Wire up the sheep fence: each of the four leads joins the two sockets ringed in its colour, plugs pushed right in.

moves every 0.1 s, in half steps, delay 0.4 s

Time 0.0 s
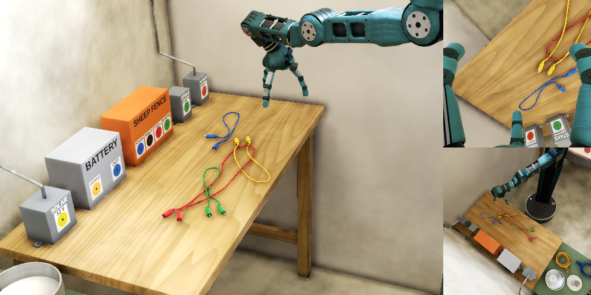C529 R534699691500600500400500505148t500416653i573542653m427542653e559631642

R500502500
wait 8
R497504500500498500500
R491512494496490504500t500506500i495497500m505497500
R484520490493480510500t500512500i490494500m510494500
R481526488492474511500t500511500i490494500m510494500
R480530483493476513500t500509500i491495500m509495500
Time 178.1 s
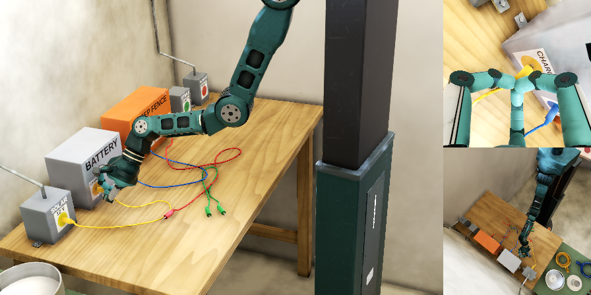C529 R402734613439574527503468595002t500489637i504502633m490506638e498666600

R483494509t500519485i483490483m525486476
R489496506
R492498503
R489498506
R485498507
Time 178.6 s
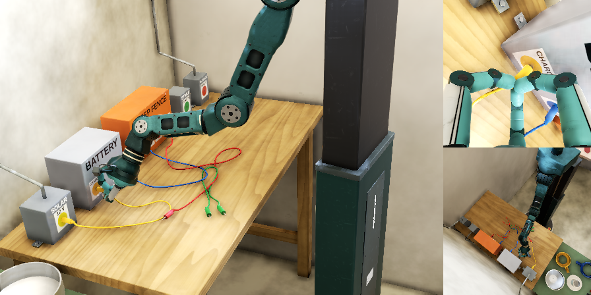C529 R402734613439574527503468595001t500489637i503502633m490506638e499666600

R482498510
R478498512
R473498513
R496506501500500500500
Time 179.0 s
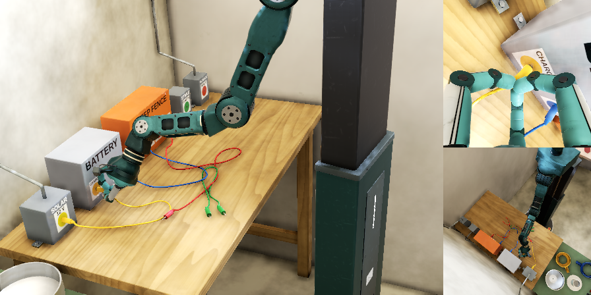C529 R402734613439574527503468595001t500489637i503502633m490506638e500667600

hold
hold
Rm525486475
hold
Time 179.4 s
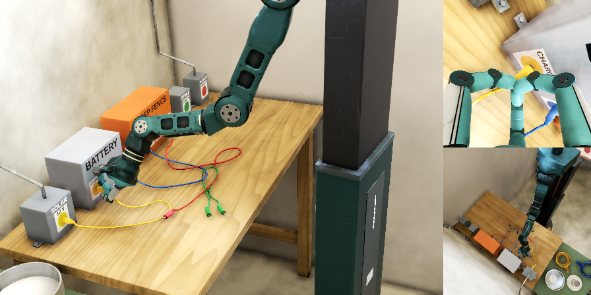C529 R402734613439574527503468595001t500489637i503501633m490506638e498666600

hold
hold
hold
hold
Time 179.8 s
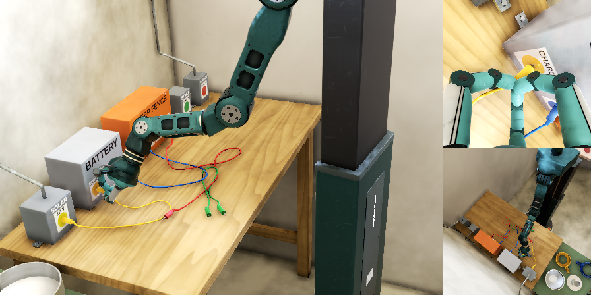C529 R402734613439574527503468595000t500489637i503502633m490506638e499667600

R494500503
hold
R490500504
R486500506
R482500507
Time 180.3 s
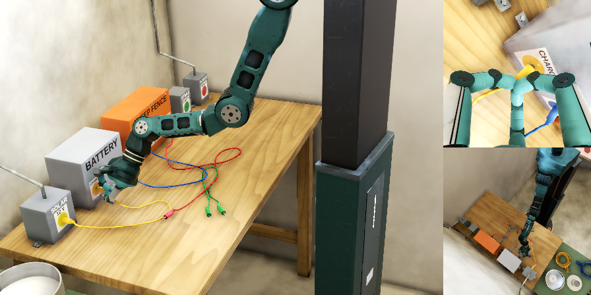C529 R402735613439575527503468595000t500489637i503501633m490506638e499667600

R479498510
R475498512
R470498513
R466498515
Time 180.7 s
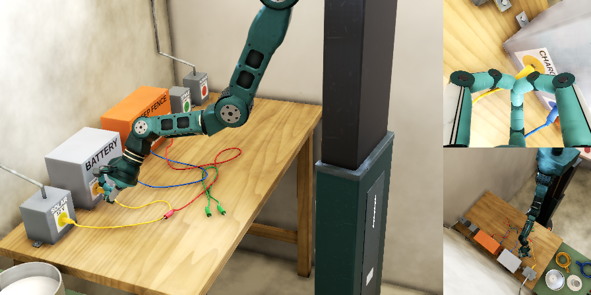C529 R402735613439575527503468595000t500489637i502501633m490506638e498666600

R465494516i485491485
hold
hold
hold
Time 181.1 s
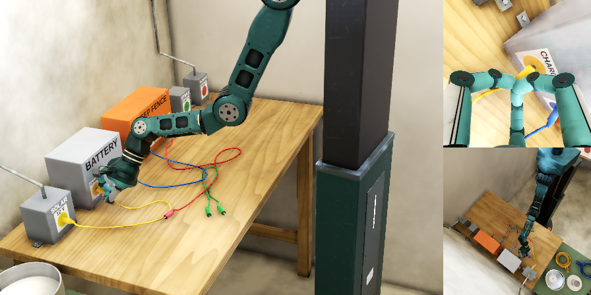C529 R402736613440576526502469595000t500489637i502501632m490506638e497666600

hold
hold
hold
hold
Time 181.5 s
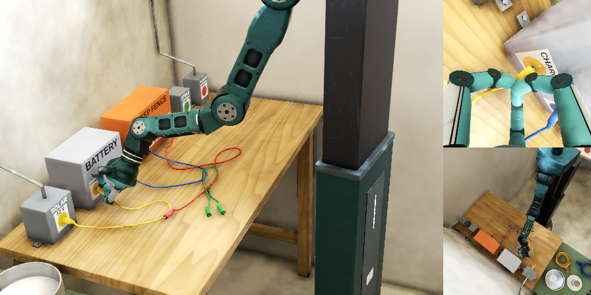C529 R402736613440576526502469595000t500488637i500500631m490506638e496665601

hold
hold
hold
hold
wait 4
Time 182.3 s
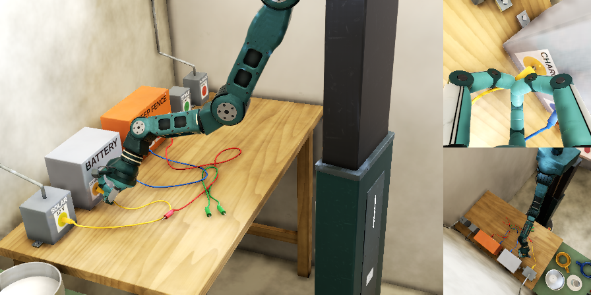C529 R402736613440576526502469595000t500488637i500500631m490506638e496665601

hold
hold
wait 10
R477486509i490494489
R486484506t500518487i492496492m523486479
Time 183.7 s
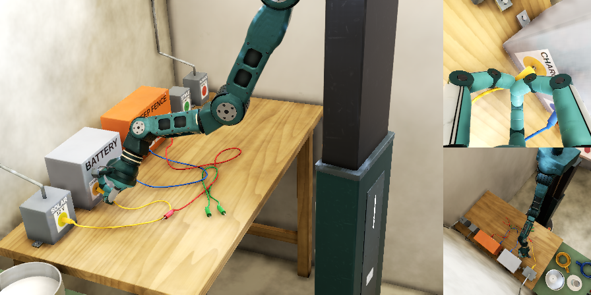C529 R402736613441576526502469595000t500488637i499499630m490506638e496665601

R493486502502502507500t500516488i494497494m522488481
R499488499t500515489i495497495m520488482
Rt500515490i496498496m519489484
Rt500514491i497498497
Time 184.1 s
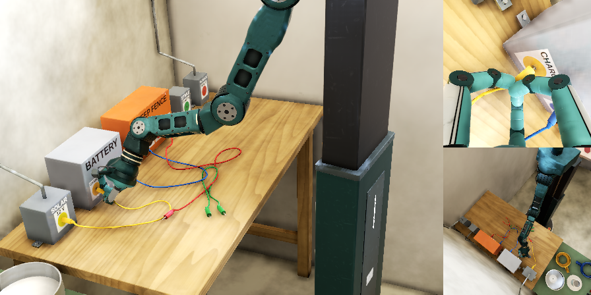C529 R402735613440576526502469595002t500488637i497498629m490506638e498666600

Rt500512492i499499499m516491487
R496500501t500510494i501501501m513493490
Rt500508495i503502502m511494492
Rt500506496i505503504m508495494
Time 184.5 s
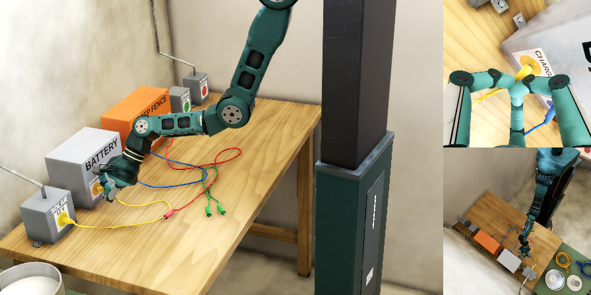C529 R402733613439574527504468595001t500488637i497499629m490506638e500667600

Rt500501498i510506506m502499497
R497500500t500498499i513508507m498501498
Rt500502499i503502507m503498498
Rt500501499i500500504m502499498
Rm501499499
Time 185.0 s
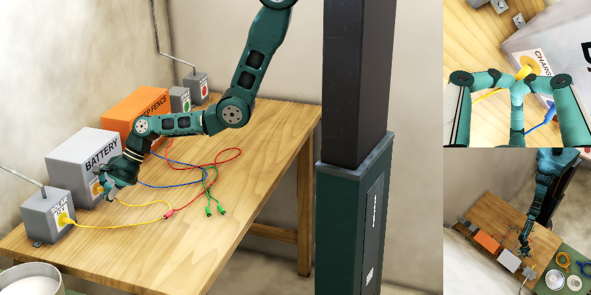C529 R402733613438574527504468595000t500488638i500500630m489506639e500667600

Rt500503498i499500498m504498497
Rt500505497i498499496m506496496
Rt500507496i494497494m509495494
hold
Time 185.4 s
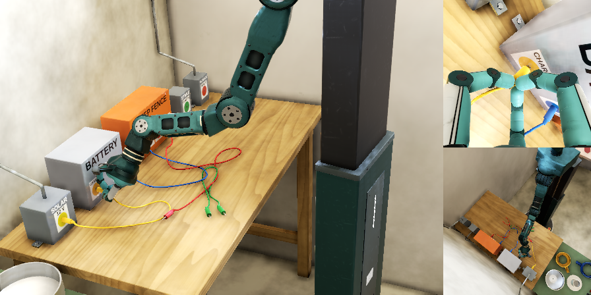C529 R402733613438574527504468595004t500487637i505503637m489506638e500667600

Rt500503501i499499501m503498501
Rt500503501
Rt500504501m504498501
Rt500502499m503498498
Rt500502498i497498498m503498497
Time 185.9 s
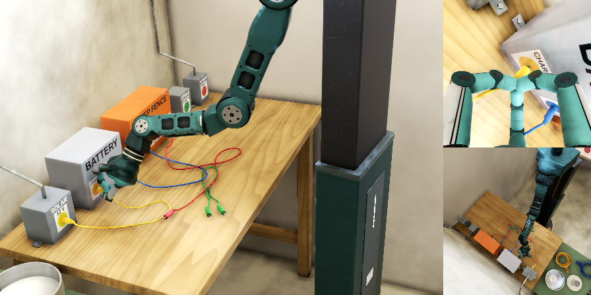C529 R402733613438574527504468595000t500491635i505503635m492504635e500667600

R499502501t500498498i501500498m500500497
R500500500t500493499i507504499m494503498
Rt500490500i510506500m492505499
hold
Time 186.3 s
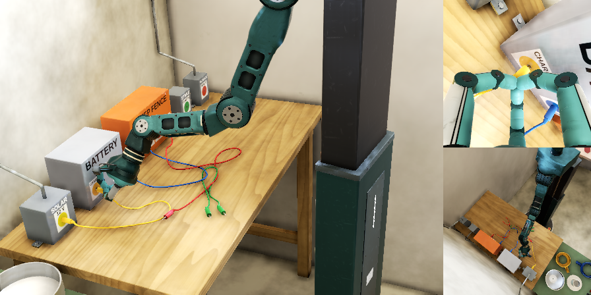C529 R402733613438574527504468595000t500492638i506504637m493504638e500667600

Rt500496500
hold
hold
hold
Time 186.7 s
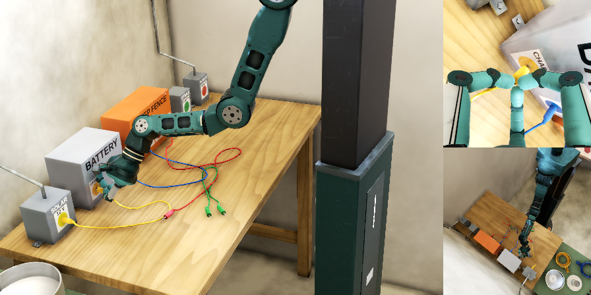C529 R402733613438574527504468595014t500483637i513507636m487507636e500667599

R500512500506500511500
R501522499510500521500
R504520499506500517500
R503508500503500508500
hold
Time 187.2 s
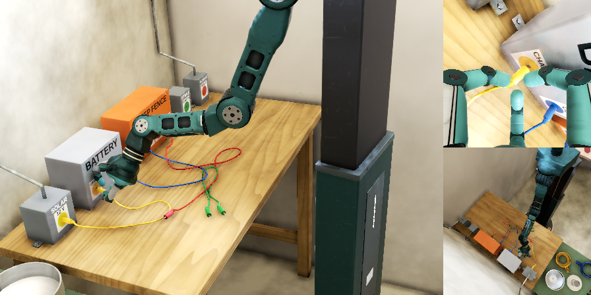C529 R402733613438574527504468595020t500481637i516509637m484509636e500667599

hold
hold
Rt500506500i495497500m504498500
hold
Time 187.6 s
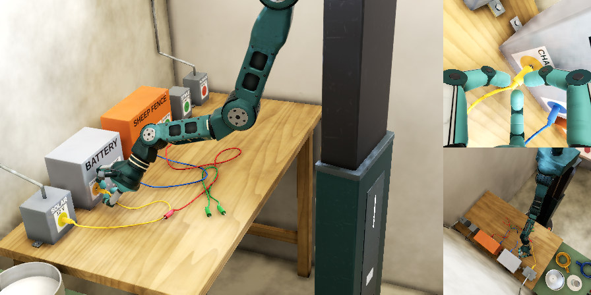C529 R402735613431565531508464593020t500481637i516509637m484509636e504668598

Rt500505500m504498500
Rt500505500i500500499m504498500
Rt500504500m504498500
Rt500505500m504498500
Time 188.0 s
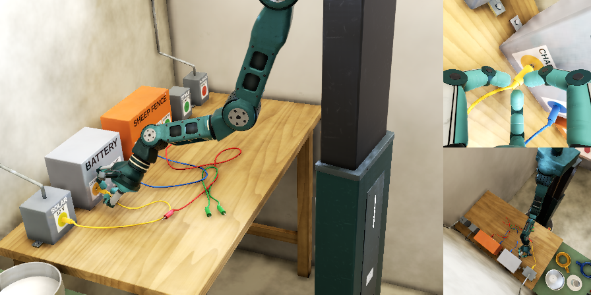C529 R402735613431565531508464593018t500482637i515509637m485509636e504668598

R499502501t500500499i499500500m501500499
Rt500503497i495497498m504498497
Rt500505496i492496496m507496495
Rt500507496i492495495m509495494
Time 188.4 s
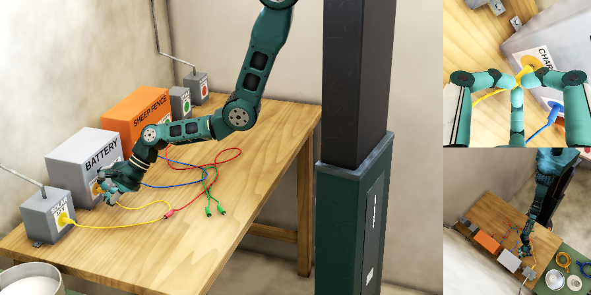C529 R402735613431565531508464593009t500489637i513507636m489506637e504668598

hold
hold
hold
R496502501499500499500t500508495i497498498m510494492
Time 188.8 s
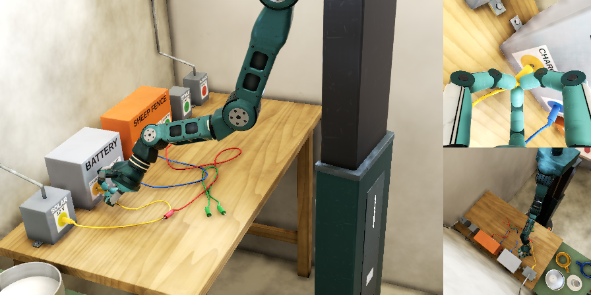C529 R402735613431565531508464593007t500489637i511506635m490506637e504668598

R496498501497500494500t500509494i496497497m511493491
R496492504494500489500
R496490504494500486500m512493491
R493490504494500486500
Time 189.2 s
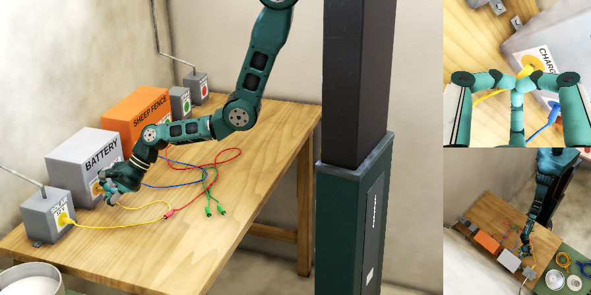C529 R402735612431566530507465593002t500490637i506503633m490506637e504668598

R489492506
R487494507
R483494509
R479494510
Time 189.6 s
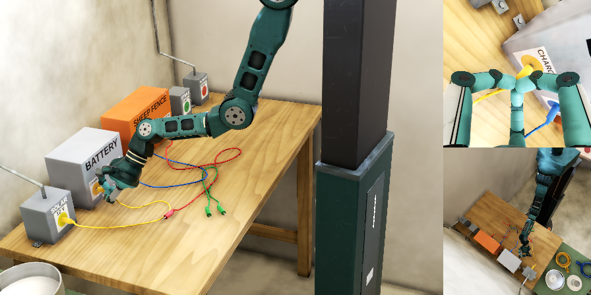C529 R403734612438573527504468595002t500490637i505503633m490506637e501667599

R475496512
R472496515
R469494515
R466492517
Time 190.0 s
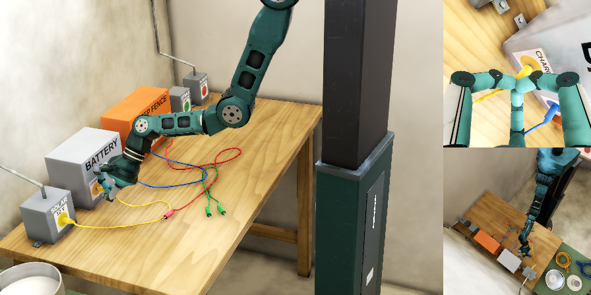C529 R402733612439574527503469595002t500490636i505503633m490506637e500667600

R463492517
R461492517
hold
hold
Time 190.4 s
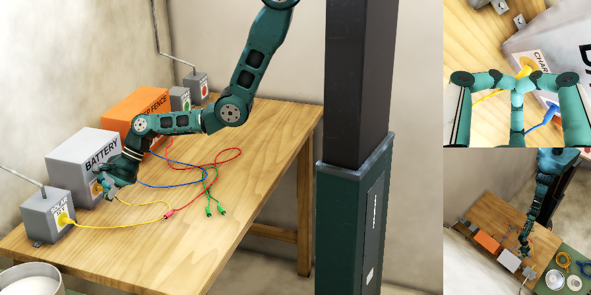C529 R402733613439575526503469595002t500490636i505503632m490506637e498666600

R483496509500500503500
R499502501500500500500t500506497i499499499m509495494
R500504500t500500499i504502502m502499497
Rt500495500i508505504m497502499
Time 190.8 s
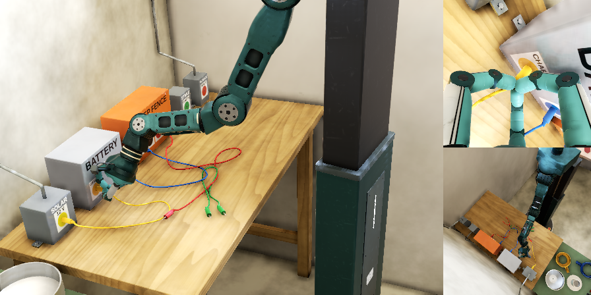C529 R401733613440575526502469595002t500490636i505503632m490506636e497666601

Rt500494501m496502500
Rt500495501i508504504m496502501
Rt500498500i503502501
R501502499t500498500i503501500m498501500
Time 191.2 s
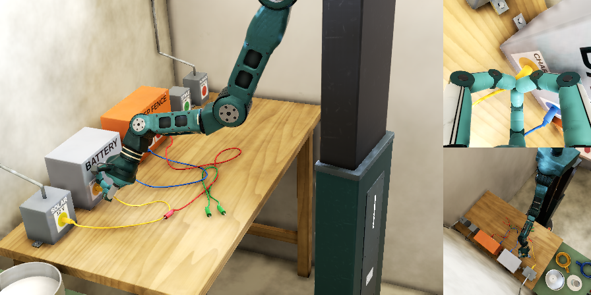C529 R401733613440576526502469595004t500489636i507504633m490506636e498666600

R506496497t500495500i505503500m495503500
R515484493
R539466483i503502500m497502500
R558452475
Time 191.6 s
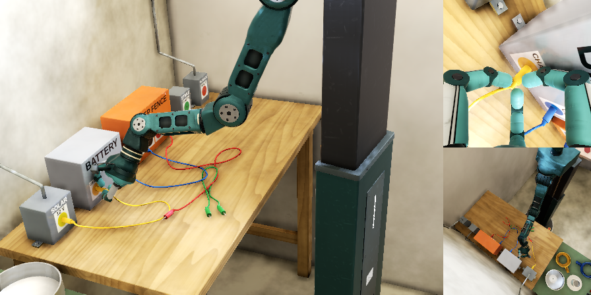C529 R401733613440575526503469595016t500483636i514508636m486508637e498666600

R539466483
R508488497500498500500
R492502503
hold
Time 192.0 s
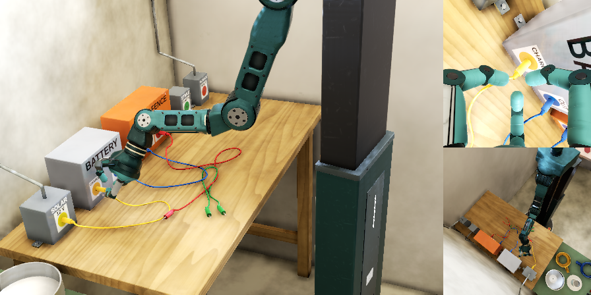C529 R407728611440575526502469595026t500479637i518511636m482511637e504668599

hold
hold
hold
hold
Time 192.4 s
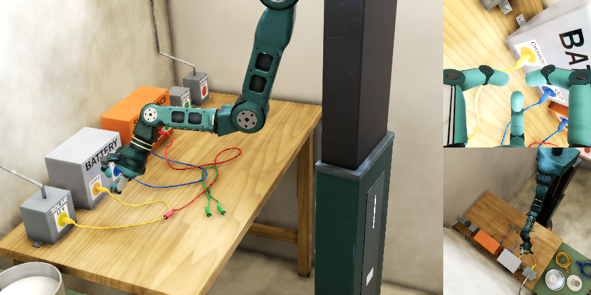C529 R409724609439575525502469595026t500479637i518511636m482511637e509670597

hold
R501502501
R501502501
hold
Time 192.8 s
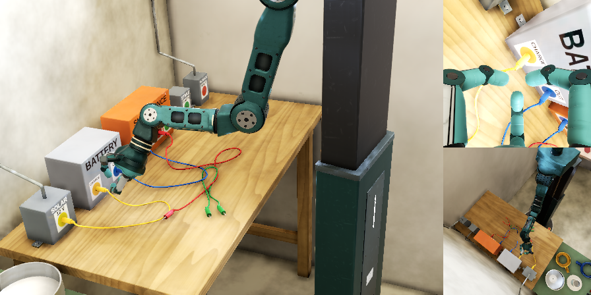C529 R410724609439575525502469595026t500479637i518511636m482511637e509670597

hold
B497500495
B488500482
B476501464
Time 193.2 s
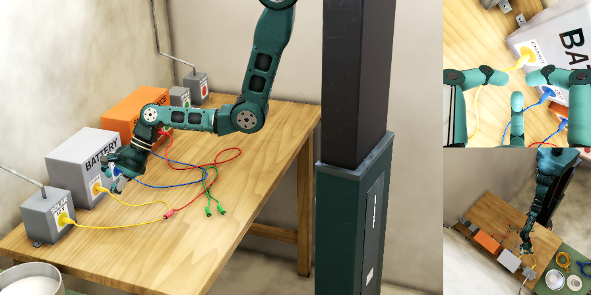C529 R410724610440575525501469595026t500479637i518511636m482511637e509670597

B465502447
R510496498 B460502439
B459502440
B464502446
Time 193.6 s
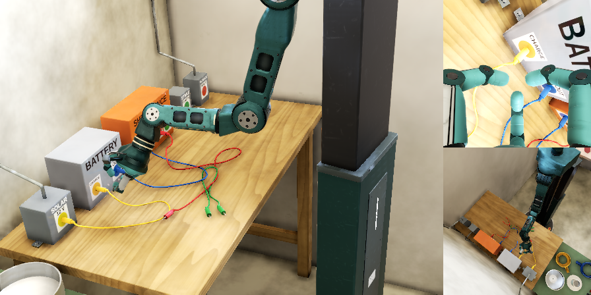C529 R414725614441576528506469595026t500479637i518511636m482511637e514670597

B473501459
B486500478
R492508503
R493506502
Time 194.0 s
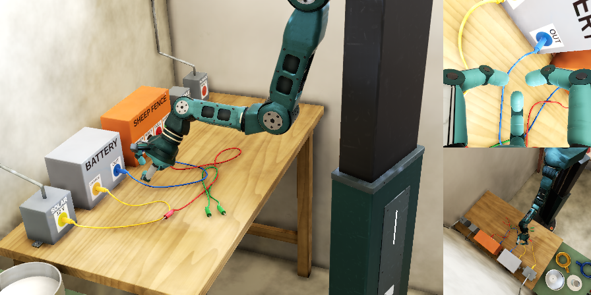C529 R434724625446575537521469593026t500479637i518511636m482511637e526670593

hold
hold
hold
R506502497501490499500
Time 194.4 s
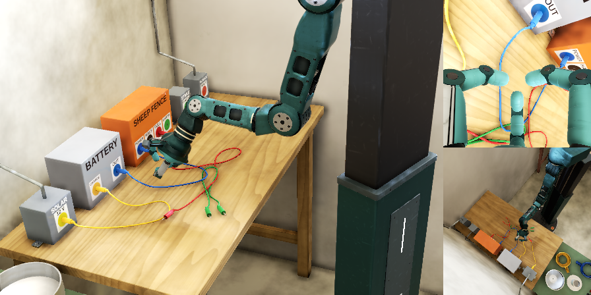C529 R441724628448575540526469591026t500479637i518511636m482511637e534670590

R508508497503480497500
R510510496503470497500
R513512493504464496500
R515510490503462497500
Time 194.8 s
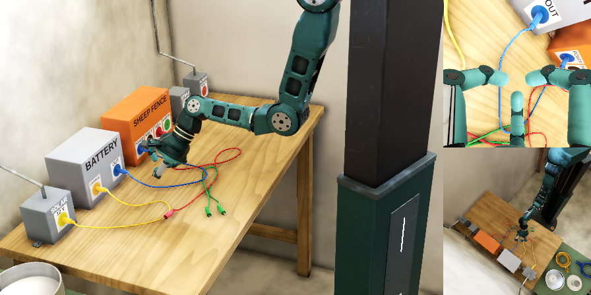C529 R440724628448575540525469592026t500479637i518511636m482511637e533670591

R517508488503462497500
R515508487501460499500
R513508487501460499500
R513508490501462499500
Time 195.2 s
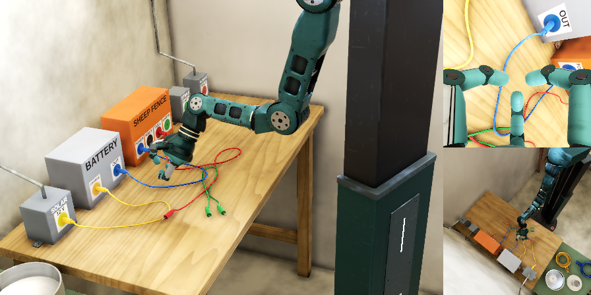C529 R443726626441576528500466594026t500479637i518511636m482511637e533670592

R514510489501462499500
R514510489501460499500
R514510489503460500500
R515510490503462500500
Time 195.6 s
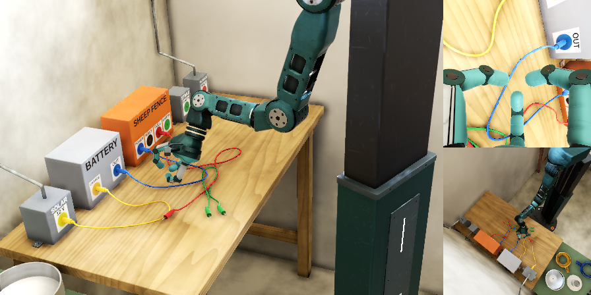C529 R446727623436576513476465591026t500479637i518511636m482511637e532669594

R517510491501462499500
R515510493503460497500
R514512491503460497500
R514510491503462497500
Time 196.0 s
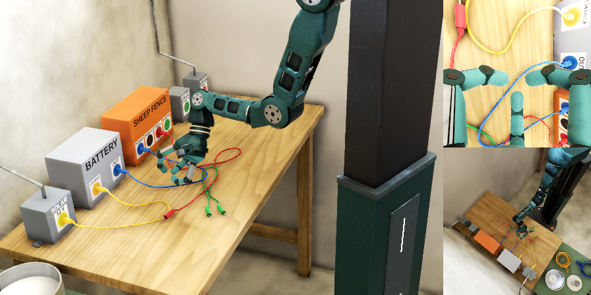C529 R449729620435576495452463580026t500479637i519511636m482511637e530668597

R515510493501462499500
R515508493501460499500
R515508493503460497500
R517508491503460497500
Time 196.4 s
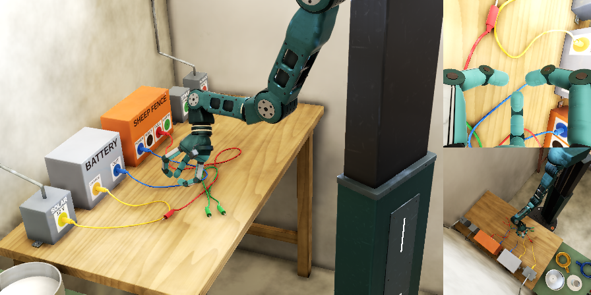C529 R452730618440577478431463562026t500479637i518511636m482511637e526666601

R515508490503462497500
R515506490503462497500
R515504490501460499500
R515504490501460499500
